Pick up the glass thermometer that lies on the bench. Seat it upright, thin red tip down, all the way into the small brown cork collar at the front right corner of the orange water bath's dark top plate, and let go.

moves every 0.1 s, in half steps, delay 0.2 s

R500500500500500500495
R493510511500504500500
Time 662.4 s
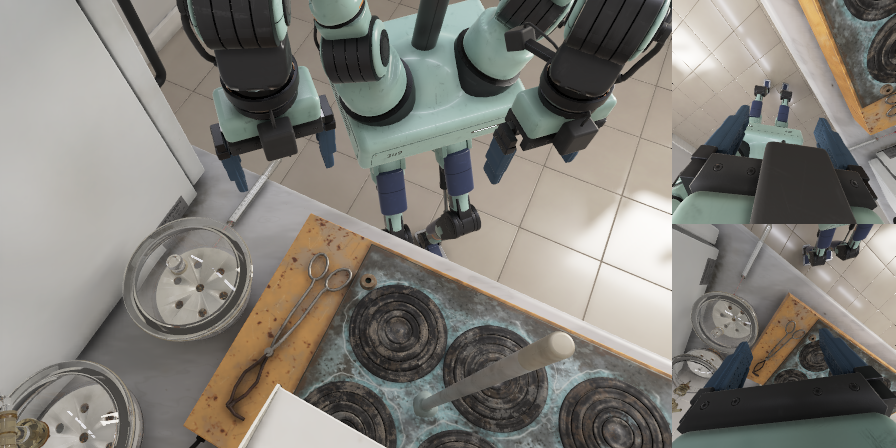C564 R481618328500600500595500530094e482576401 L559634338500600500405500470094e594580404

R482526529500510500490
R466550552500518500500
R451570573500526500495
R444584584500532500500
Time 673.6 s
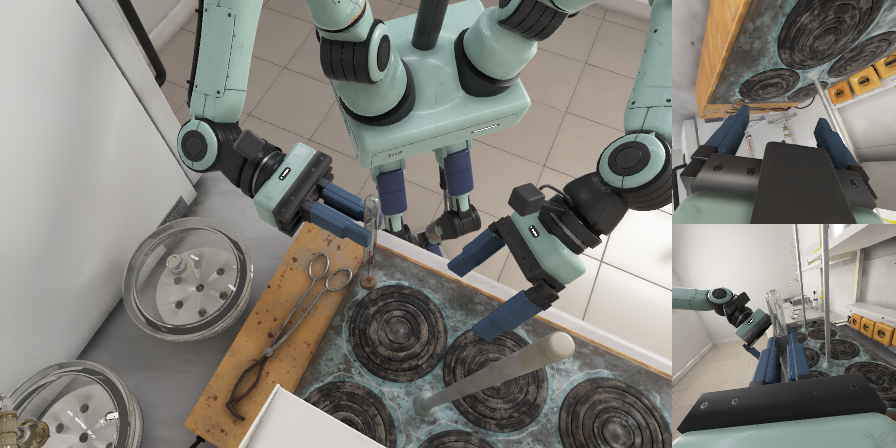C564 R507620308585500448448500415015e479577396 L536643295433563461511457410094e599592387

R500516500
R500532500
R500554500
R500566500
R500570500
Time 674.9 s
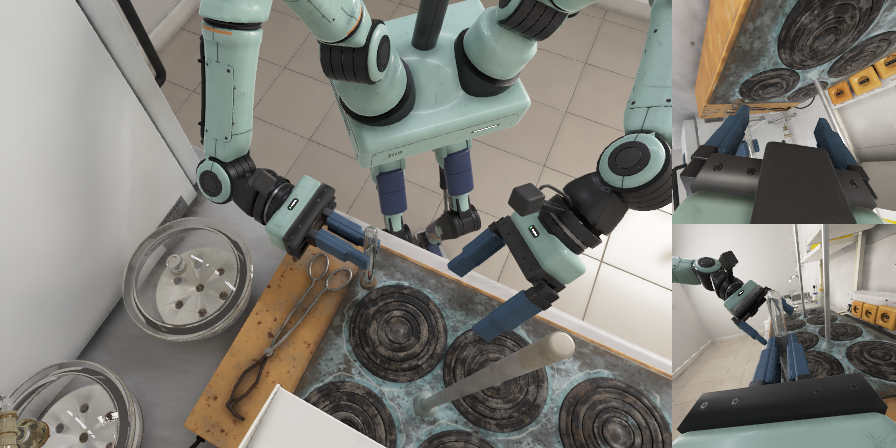C564 R507638308585500448448500415015e475582385 L536643295433563461511457410094e599592387

hold
R500506500502500499537
hold
hold
hold
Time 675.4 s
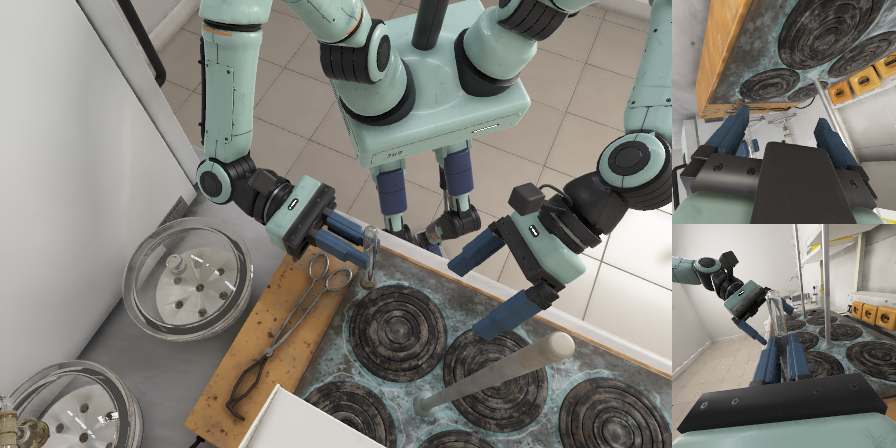C564 R507639308585500448448500415041e475582384 L536643295433563461511457410094e599592387

R499500502 L502498501
R485498511 L510496505
R467496523 L522490512
R450488540 L537484520
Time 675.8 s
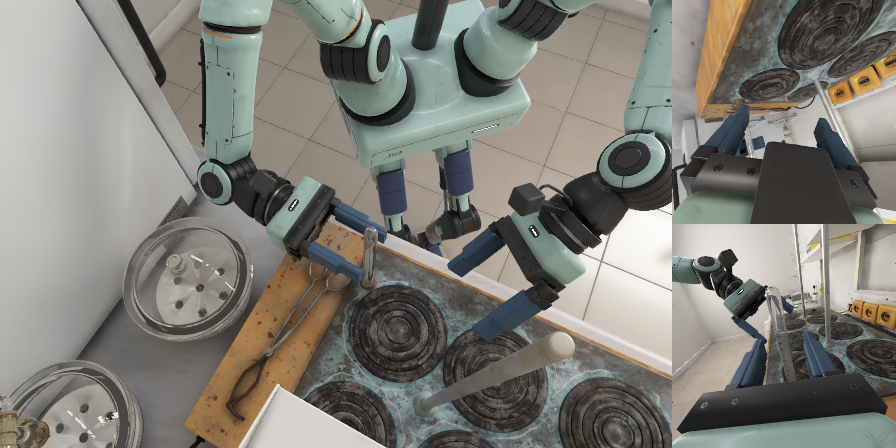C564 R507639308585500448448500415052e475582384 L536643295433563461511457410094e599592387

R440480556 L550478527
R441470568 L555476529
R447462573 L555476529
R463460564 L547480525
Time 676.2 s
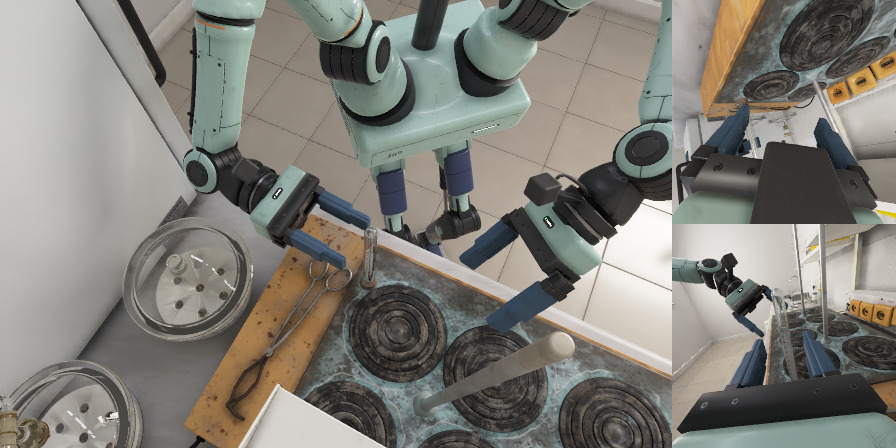C564 R499637314585500447447500415052e475581389 L542641298433563461511457410094e603589392

R478466551 L537484520
R488478531
L512496505
hold
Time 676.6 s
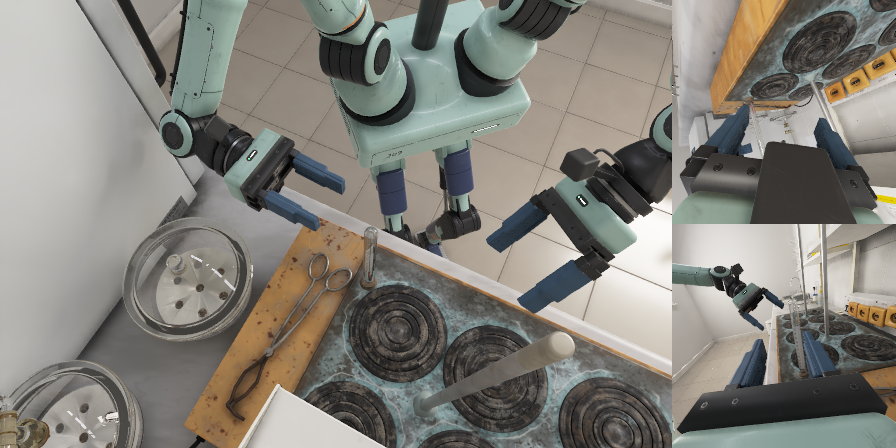C564 R493631324585500447447500415052e478578396 L549638302433563461511457410094e607587396

hold
hold
hold
hold
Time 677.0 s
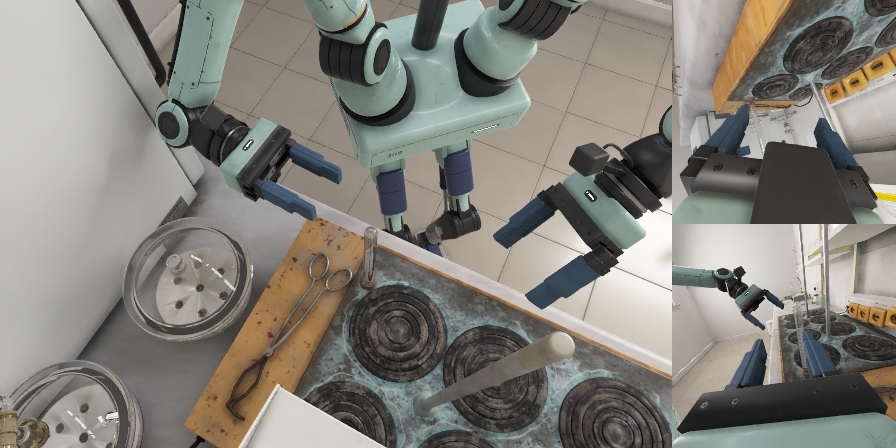C564 R493630326585500448448500415052e478578396 L550637302433563461511457410094e607587397

hold
hold
hold
hold
